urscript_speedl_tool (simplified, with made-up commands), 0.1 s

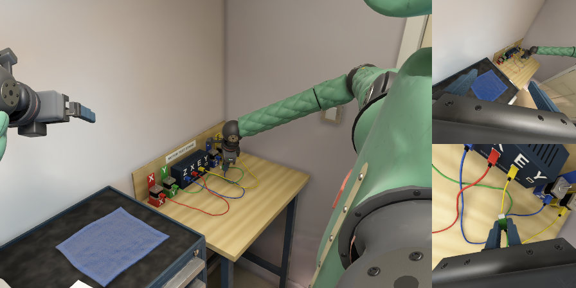R 31 792 1296, -14 95 29, -9 -30 95, 15. L -310 278 637, 8 57 82, 99 -11 -2, 110. Base. Camera 887, -1 47 88, 100 1 0

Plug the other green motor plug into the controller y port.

right: speedl(in_tool([0.036, 0.064, 0.042, 0.20, -0.13, 0.63]), a=5)
right: rq_move(255)
left: speedl(in_tool([0.000, 0.000, 0.000, 0.00, 0.00, 0.00]), a=5)
left: rq_move(0)
set_base([0.000, 0.000, 0.00])
